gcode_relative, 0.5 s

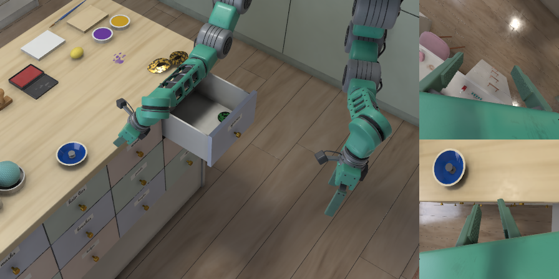R 562 -285 249, 17 -54 -83, -97 -24 -4, 34. L 475 406 433, 22 -10 -97, -91 -37 -17, 104. Base. Camera 1396 652 1694, -53 -37 -76, -59 80 2

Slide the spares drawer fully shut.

T1 G91 G1 X-87.7 Y75.8 Z-18.7 A-1.7 B-3.2 C-4.7 S34.4
